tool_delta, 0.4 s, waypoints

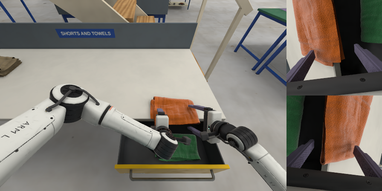R 257 550 319, -23 68 69, 0 -71 70, 110. L 84 553 297, 6 71 70, -1 70 -71, 110. Base. Head 0 49. Camera 1356, 0 76 65, 100 0 0

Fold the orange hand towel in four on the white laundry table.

R497515508501501500489 L498478529498498499489 B500500500
